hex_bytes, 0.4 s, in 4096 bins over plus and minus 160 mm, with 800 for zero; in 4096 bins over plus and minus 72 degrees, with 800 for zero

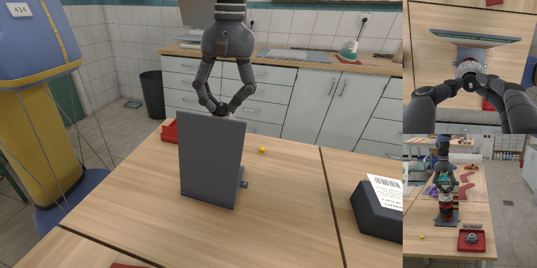R 53 209 461, -1 100 0, -95 -1 31, 24, tips 0 -24 175, 15 21 176, -15 24 177. Camera 460, 1 54 84, 100 -1 0

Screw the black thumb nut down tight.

8128078008047FFCB2EFE800800800800800800800800800
